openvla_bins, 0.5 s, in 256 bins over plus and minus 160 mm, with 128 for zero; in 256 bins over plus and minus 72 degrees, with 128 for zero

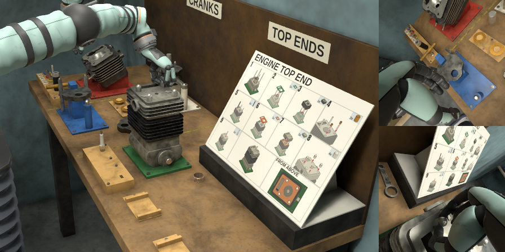R -74 -110 1328, -2 90 44, 78 29 -56, 4, tips 13 26 90, 16 49 91, 5 37 53. L -338 -236 1447, 17 98 6, 43 -2 -90, 32, tips 13 -16 105, 20 -61 105, 5 -62 105. Base. Camera 1477, 2 -90 -44

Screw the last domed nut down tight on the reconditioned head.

130 128 128 130 47 88 39 127 123 129 127 132 129 128 128 128 128 128 128 128 128 128 103 128 128 128 128 128 128 128 128 128 128 128 128
